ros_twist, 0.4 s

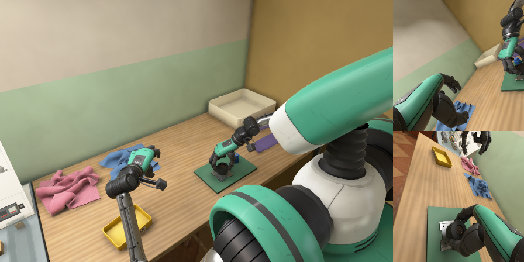R 485 -79 850, -1 -1 -100, 53 85 -1, 39, tips 15 20 124, 24 74 125, 6 75 125, -10 43 56, -22 42 51. L 534 201 969, 43 -38 -82, -61 55 -58, 53, tips 15 -13 124, 23 -81 125, 6 -81 126, -10 -40 66, -22 -39 59. Base. Camera -84 403 1530, 71 -44 -55, -54 -84 -2

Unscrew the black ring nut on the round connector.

right_twist: {linear: {x: 0.001, y: 0.001, z: 0.001}, angular: {x: 0.01, y: 0.00, z: 1.85}}
right_gripper: {position: 0.024}
right_thumb: {thumb_x: -0.004, thumb_y: -0.025, thumb_z: 0.015}
right_index: {index_x: 0.002, index_y: 0.014, index_z: 0.007}
right_middle: {middle_x: 0.000, middle_y: 0.014, middle_z: 0.009}
right_ring: {ring_x: 0.000, ring_y: 0.000, ring_z: 0.000}
right_little: {little_x: 0.000, little_y: 0.000, little_z: 0.000}
left_twist: {linear: {x: 0.000, y: 0.000, z: 0.000}, angular: {x: 0.00, y: 0.00, z: 0.00}}
left_gripper: {position: 0.053}
left_thumb: {thumb_x: 0.000, thumb_y: 0.000, thumb_z: 0.000}
left_index: {index_x: 0.000, index_y: 0.000, index_z: 0.000}
left_middle: {middle_x: 0.000, middle_y: 0.000, middle_z: 0.000}
left_ring: {ring_x: 0.000, ring_y: 0.000, ring_z: 0.000}
left_little: {little_x: 0.000, little_y: 0.000, little_z: 0.000}
cmd_vel: {linear: {x: 0.000, y: 0.000}, angular: {z: 0.000}}
